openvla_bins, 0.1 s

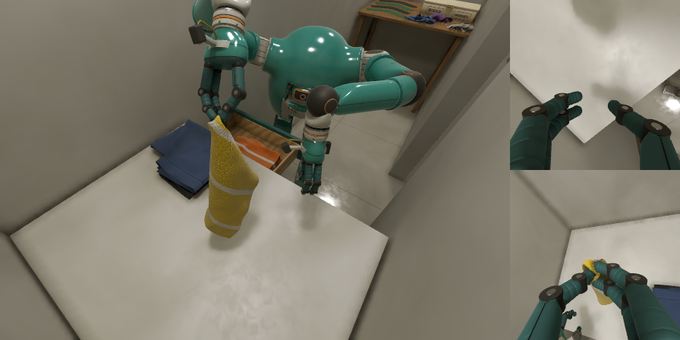R -66 -108 447, -11 99 12, -85 -16 51, 0, tips 0 -9 147, 12 7 148, -12 2 146. L 146 39 660, -3 83 55, 0 -55 83, 36, tips 0 27 145, 12 -26 147, -12 -26 147. Base. Camera 1490, 2 -65 -76

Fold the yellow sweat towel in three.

128 128 128 128 128 128 0 128 128 128 128 128 128 128 128 128 128 128 128 128 128 128 74 128 128 128 128 128 128 128 128 128 128 128 128
